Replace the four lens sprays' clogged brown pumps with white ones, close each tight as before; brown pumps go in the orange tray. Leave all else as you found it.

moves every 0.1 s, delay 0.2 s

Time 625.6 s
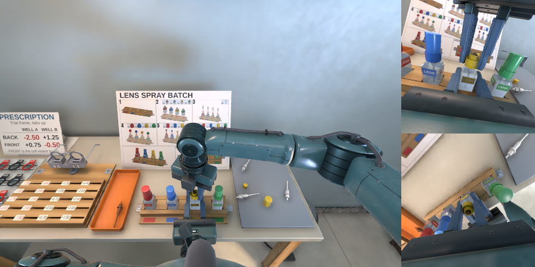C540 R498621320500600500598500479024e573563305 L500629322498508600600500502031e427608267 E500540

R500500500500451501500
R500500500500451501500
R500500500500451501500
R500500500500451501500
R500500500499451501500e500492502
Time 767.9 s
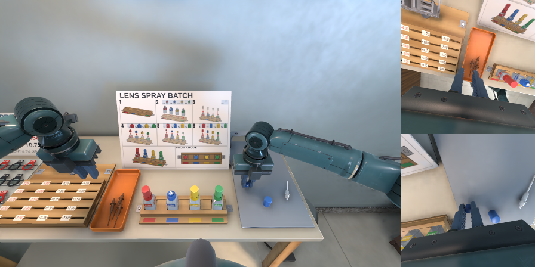C540 R541624336500600500600500502013e603568291 L427605324500599510600500501020e378565263 E500540

R481452495
R468464492
R455478488500500500500e471492519
R446489486e464496519
R441496485
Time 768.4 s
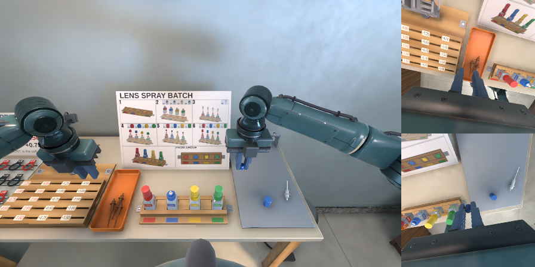C540 R524604331500600500600500502013e595560298 L427604324500599510600500501020e378565263 E500540

R440499485
R441501484
R442501484
R448502486
R455504489
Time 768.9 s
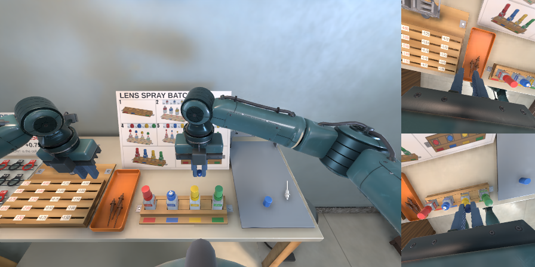C540 R492603323500600500600500502013e568561306 L427604324500599510600500501020e379565263 E500540

R469514492
R483523495e487508497
R493523498e495507498
R498517500
R500509500
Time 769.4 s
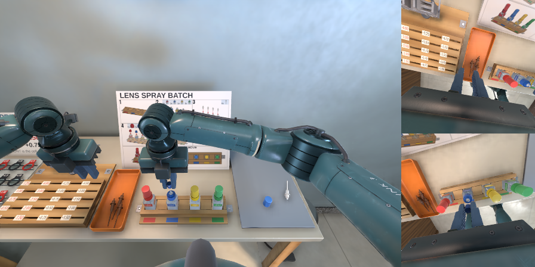C540 R480612319500600500600500502013e554563305 L427604324500599510600500501020e378565263 E500540

hold
hold
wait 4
R501502501
R502504502
R501506501
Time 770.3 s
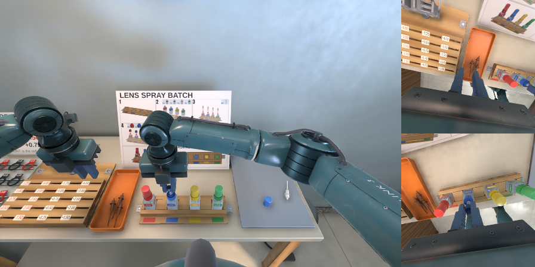C540 R480614320500600500600500502013e555565305 L427604324500599510600500501020e378565263 E500540

R500507500
hold
R500501500
hold
hold
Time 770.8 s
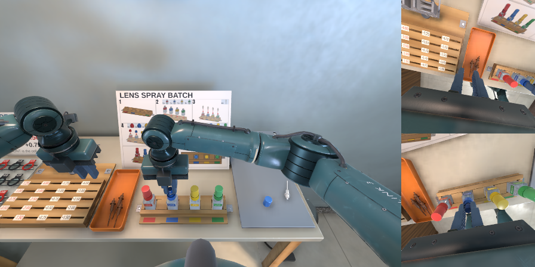C540 R480616320500600500600500502013e555566305 L427604324500599510600500501020e378565263 E500540

R500502500
R500504500
R500505500
R500506500
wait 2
R501503500 L503502499504498500500
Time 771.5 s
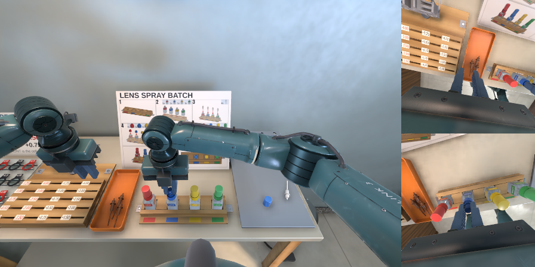C540 R480617320500600500600500502013e555566305 L427604324500599510600500501020e378565263 E500540

R501501500500501500512 L508504497509495500500
R500500500 L514508494516491502500
R500500500500500500500 L520511491522489503500
R500499500 L524511489526489504500
L524510489527490505500e506518496
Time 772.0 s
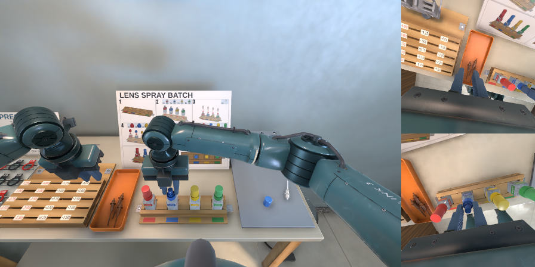C540 R480617320500600500600500501025e555566305 L431607322496596528599501512020e377566257 E500540

R500497500 L524510490527493505500
R500492500 L523509490527497505500
R500487500 L522508491526499506500
R502479500 L520506492527502506500
R503471501 L519506494528506506500
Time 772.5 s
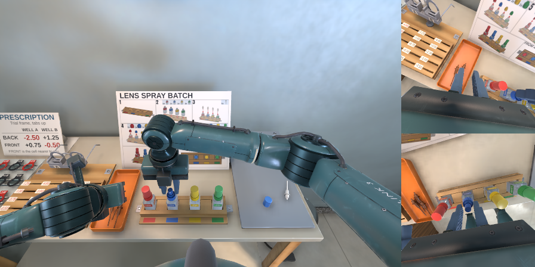C540 R480615320500600500600500501025e555565305 L444613316482569570597500525020e383581255 E500540

R512472501500500500511 L521508494529509506500
R525480501 L524511493529512505500
R541490502 L526517493525512503528e510515493
R555496503e553493497 L525524495519510502500
R562499502e561486493 L520523499512507501500
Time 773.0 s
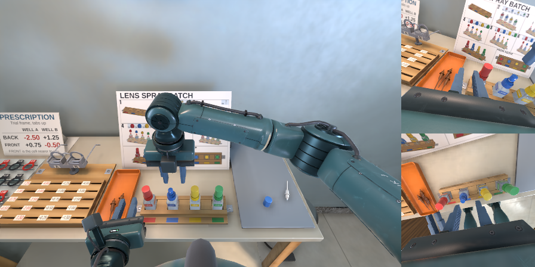C540 R489602320499600500600501501036e566561306 L457619311490523597600500510021e389592248 E500540

R565500502e562490486 L513518500
R565500502e557496480 L507511501501501500500
R565500503e554497475 L502505501
R563503503e550498471
R564506502e549496466
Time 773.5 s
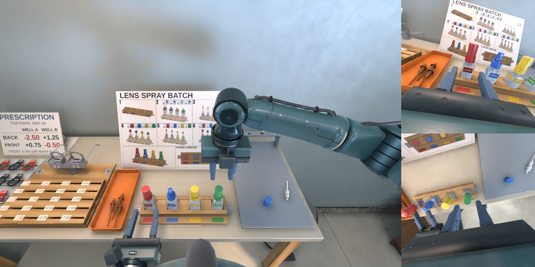C540 R523601322499600500600501501036e599556297 L465628310499508600600500501048e395597248 E500540

R557515502
R545528502
R532540502 L500500500
R517546501
R507541500
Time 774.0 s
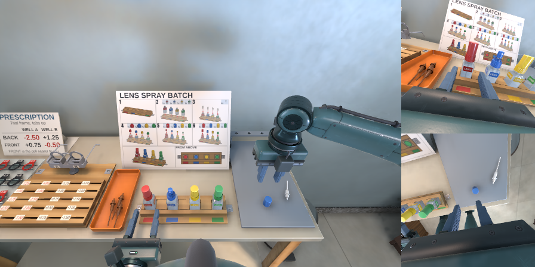C540 R555613323500600500600501502036e618558281 L465628311499508600600500501048e395597248 E500540

R502527500
R500516500
hold
hold
hold
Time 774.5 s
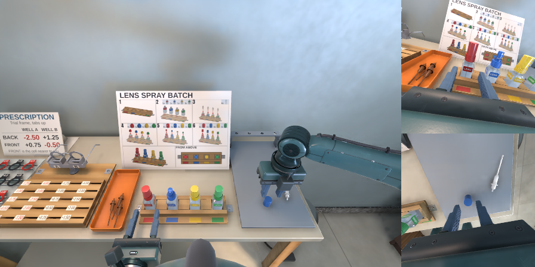C540 R556627323500600499600500502036e618563279 L465628310499508600600500501048e395597248 E500540

hold
hold
R500505500 L500501506
R500510500 L499502513
R500517500 L499503520
R500522500 L499503523
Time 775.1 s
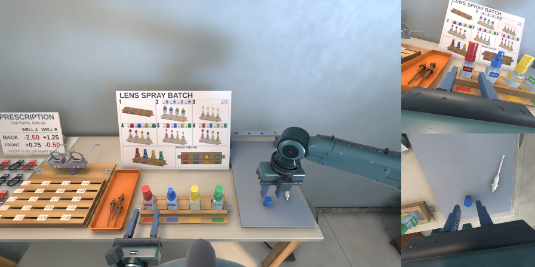C540 R556629323500600500600500502036e617564279 L465629313499508600600500501048e395597249 E500540

R500520500 L499502520
R500513500 L500501515
L500500508
R500501500
hold
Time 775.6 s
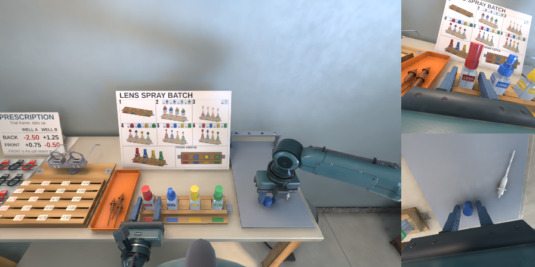C540 R556637323500600499600500502036e616568278 L464630322499508600600500501048e396597253 E500540

R500500500500500500477 L500500499500500500475
hold
L500500500
hold
hold
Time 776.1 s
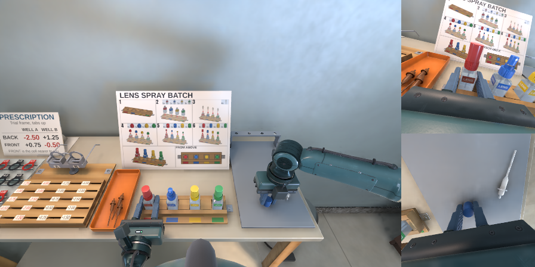C540 R556637323500600500600500502022e616568278 L464630322499508600600500501032e396597253 E500540

hold
hold
L500500500500500500490
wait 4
R500493500
R500484500
R500470500
R499457500
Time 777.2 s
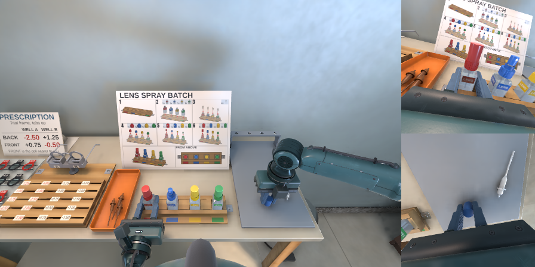C540 R556632323500600500600500502022e617566278 L464630322499508600600500501031e396597253 E500540

R494448500
R487446499
R473455499
R460468498
R448483498
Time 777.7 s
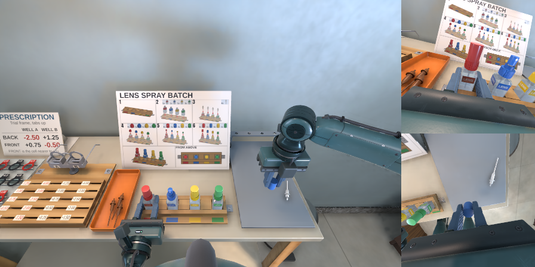C540 R548606323500600500600500501022e615559284 L464630323499508600600500501031e396597253 E500540

R440494498e455500534
R436499498
R435500498501500500500
R437501498
R436500498
